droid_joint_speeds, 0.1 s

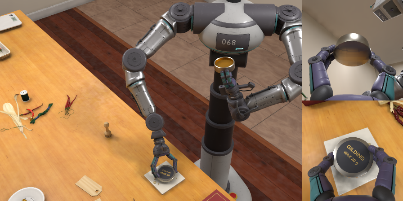R joints 64 45 73 76 14 14 -22, 454 -200 22, 69 27 -68, 44 -89 9, 56, tips 0 -35 96, 8 31 97, -8 35 97. L joints 73 14 72 86 -112 93 103, 308 -33 359, -3 -35 94, -100 4 -1, 51, tips 0 31 96, 8 -31 97, -8 -31 97. Torso joints 484. Camera 1211 -114 994, -75 -12 -65, -13 99 -4

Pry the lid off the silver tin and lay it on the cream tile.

[0.00, 0.00, 0.00, 0.00, 0.00, 0.00, 0.00, 0.50, 0.000, 0.000, 0.000, 0.000, 0.000, 0.000, 0.000, 0.000, 0.000, 0.00, 0.00, 0.00, 0.00, 0.00, 0.00, 0.00, 0.57, 0.000, 0.000, 0.000, 0.000, 0.000, 0.000, 0.000, 0.000, 0.000, 0.000]
